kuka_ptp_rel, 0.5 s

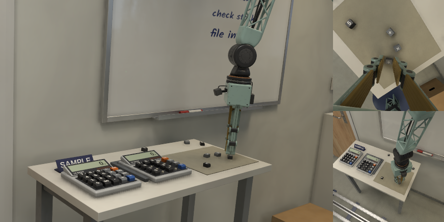R joints 35 42 124 1 13 9, 549 -355 849, 2 -1 -100, -71 -71 -1, 28. Torso joints 152. Base. Camera 1763 560 1248, -68 -71 -19, -73 68 8

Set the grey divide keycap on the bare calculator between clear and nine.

PTP_REL {A1 0.15, A2 0.21, A3 0.28, A4 0.15, A5 -0.41, A6 -0.50}
